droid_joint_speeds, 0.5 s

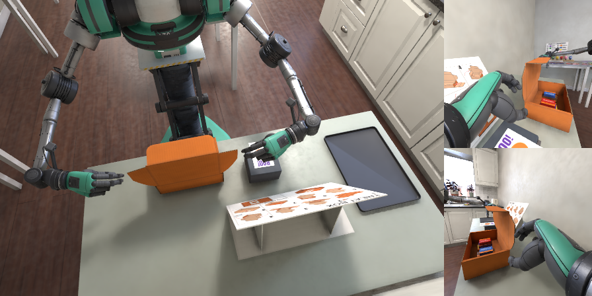R joints 47 42 -34 49 131 -84 -59, 535 -254 171, -21 74 -64, 62 60 50, 46, tips 15 16 124, 24 78 126, 7 77 125, -10 40 66, -21 39 59. L joints 49 40 -40 52 132 -79 -57, 540 211 171, -24 -72 -64, -61 63 -48, 46, tips 15 -16 124, 24 -77 125, 6 -77 125, -10 -40 66, -21 -39 59. Torso joints 318. Base. Camera 961 45 927, -51 8 -86, 21 98 -4

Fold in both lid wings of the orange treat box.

[-0.04, 0.01, 0.01, 0.09, 0.00, 0.06, 0.03, 0.52, 0.000, 0.000, 0.000, 0.000, 0.000, 0.000, 0.000, 0.000, 0.000, 0.000, 0.000, 0.000, 0.000, 0.000, 0.000, -0.06, 0.03, 0.01, 0.12, 0.00, 0.06, 0.03, 0.52, 0.000, 0.000, 0.000, 0.000, 0.000, 0.000, 0.000, 0.000, 0.000, 0.000, 0.000, 0.000, 0.000, 0.000, 0.000, 0.000, 0.000, 0.000, 0.000]
